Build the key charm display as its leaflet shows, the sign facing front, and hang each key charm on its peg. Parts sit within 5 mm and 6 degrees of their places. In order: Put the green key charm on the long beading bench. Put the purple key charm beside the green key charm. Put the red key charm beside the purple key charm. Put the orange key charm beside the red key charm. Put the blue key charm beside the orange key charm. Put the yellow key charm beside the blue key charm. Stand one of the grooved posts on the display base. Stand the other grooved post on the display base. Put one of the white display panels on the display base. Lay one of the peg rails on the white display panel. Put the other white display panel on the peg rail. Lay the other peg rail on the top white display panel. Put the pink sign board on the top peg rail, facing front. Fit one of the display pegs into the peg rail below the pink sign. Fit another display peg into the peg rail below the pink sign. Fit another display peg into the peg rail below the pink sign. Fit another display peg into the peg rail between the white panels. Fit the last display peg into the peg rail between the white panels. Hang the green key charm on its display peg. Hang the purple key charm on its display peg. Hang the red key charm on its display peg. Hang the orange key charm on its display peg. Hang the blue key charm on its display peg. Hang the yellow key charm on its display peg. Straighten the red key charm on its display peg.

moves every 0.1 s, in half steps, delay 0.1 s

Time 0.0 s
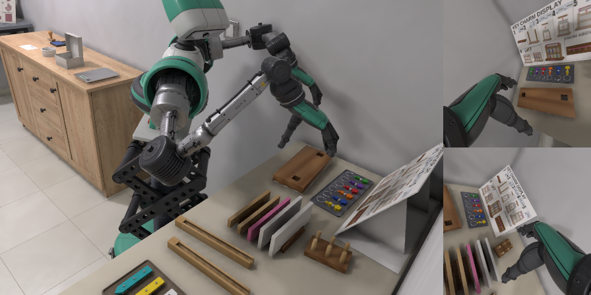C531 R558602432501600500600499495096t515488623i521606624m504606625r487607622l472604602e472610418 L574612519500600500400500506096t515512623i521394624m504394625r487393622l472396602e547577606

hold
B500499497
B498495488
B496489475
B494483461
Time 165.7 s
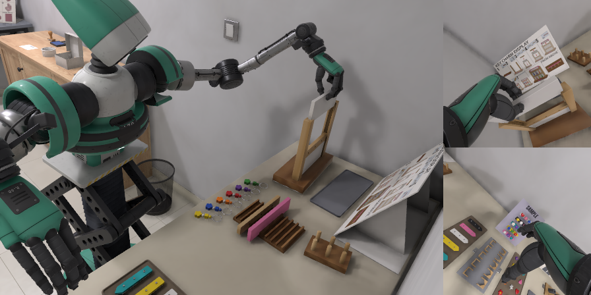C531 R441602339501600500585499447096t515488623i521606624m504606625r487607622l472604602e359610369 L593599513506600493421509561006t515465624i524444625m507444625r490457556l478458551e514604564

hold
L500500498t503477491i497511496
L500510498
L498524500
L498544502502500500500
L500562502
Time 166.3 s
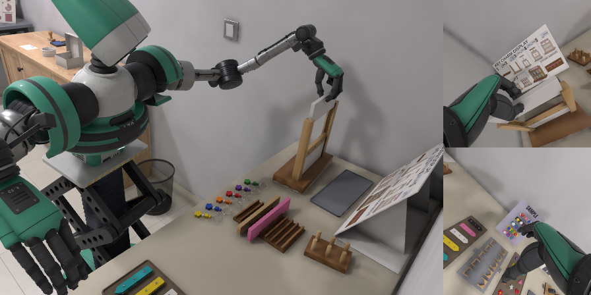C531 R441602339501600500585499447096t515488623i521606624m504606625r487607622l472604602e359610369 L593603512506600493421509561006t515465624i524444625m507444625r490457556l478458551e512606566

L500576500502498502500
L500580500
L500576500t502478492i498511496m498511495
L500568500
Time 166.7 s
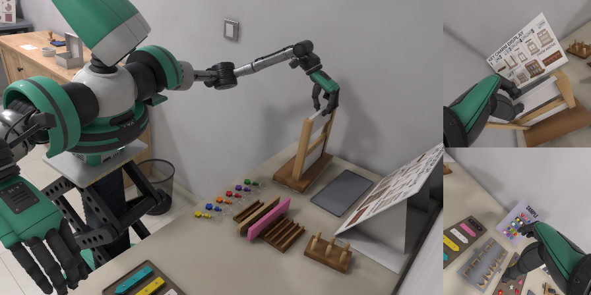C531 R441602339501600500585499447096t515488623i521606624m504606625r487607622l472604602e359610369 L593618512506600495421508561006t515465624i524444625m507444625r490457556l478458551e508609571

L498552500
L498536498502500500500
L500518500t502480492i497509496m500510495
L500510500t502481493m500509496
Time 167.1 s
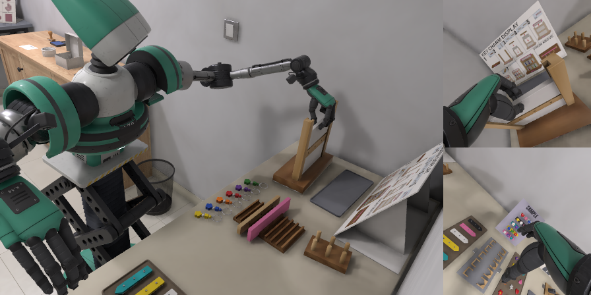C531 R441602339501600500585499447096t515488623i521606624m504606625r487607622l472604602e359610369 L593628512506600495421507560006t515465624i524444625m506444625r490457556l478458551e506611573

Lt502482494i498508497
Li499509497
Lt502481493
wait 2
Lt501491497i499504498m499505498
Lt500501500i499500500m500501500
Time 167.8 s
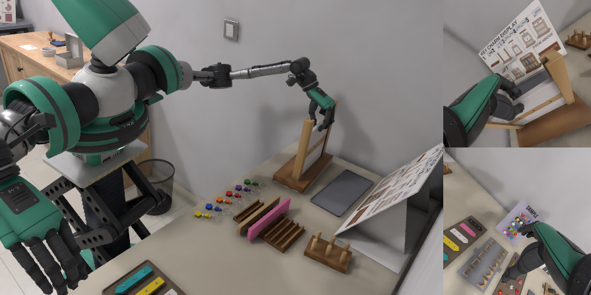C531 R441602339501600500585499447096t515488623i521606624m504606625r487607622l472604602e359610369 L593629512506600495421507560007t515465624i524444625m507443625r490457556l478458551e505611573

Li500499500m500499500
Lt500501500i500498500m500498500
Lt500501500i500498500m500497500
Lt500502500i500497500m500497500
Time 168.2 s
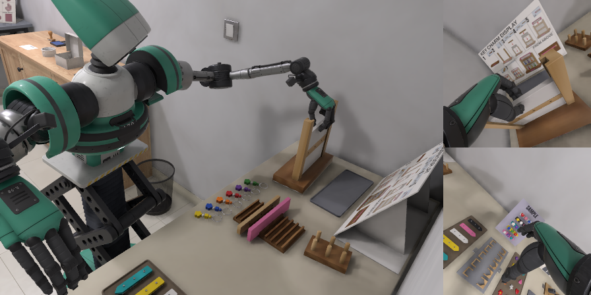C531 R441602339501600500585499447096t515488623i521606624m504606625r487607622l472604602e359610369 L593629512506600495421507560011t515468624i524441625m507441626r490457556l478458551e505611573

L500500500t500504500i500495500m500495500r500502504l501502502
Ll500501503
Lt500501500r500502507l501502506
Ll500500504
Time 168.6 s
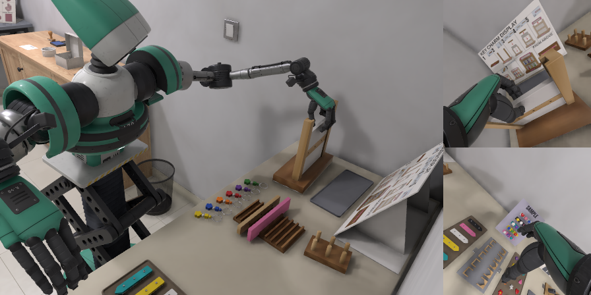C531 R441602339501600500585499447096t515488623i521606624m504606625r487607622l472604602e359610369 L593629512506600495421507560020t515471624i524437625m507436626r490459560l478460554e505611573

L500496500l500500502
L500492500r500500502l500500502
L496480499r500500502
L490466497
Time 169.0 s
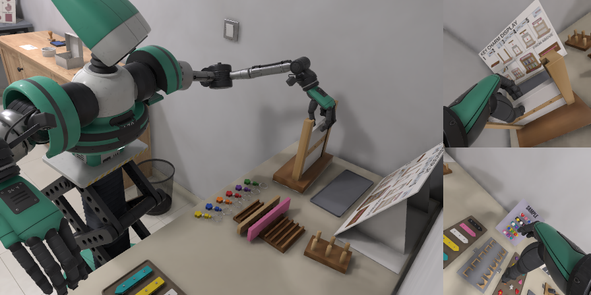C531 R441602339501600500585499447096t515488623i521606624m504606625r487607622l472604602e359610369 L593628512506600495421507561019t515471624i524437625m507436626r490459564l478460558e506611573

L477446491498502498500r500500502l500500501
L460430485495502497500
L440418478495504497500
L423414470495506495500l501501501
